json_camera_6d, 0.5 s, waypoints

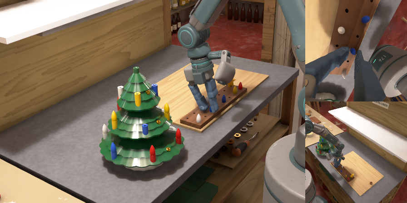R 195 20 1383, 28 91 31, 80 -4 -60, 20. Camera 690, -6 -89 -45
{"arm": {"position": [0.195, 0.020, 1.383], "rotation": [0.534, -0.414, 0.737, 0.798, -0.042, -0.601], "gripper": 0.020}}

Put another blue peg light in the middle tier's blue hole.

{"arm": {"position": [0.193, 0.025, 1.387], "rotation": [0.533, -0.414, 0.737, 0.799, -0.040, -0.600], "gripper": 0.009}}
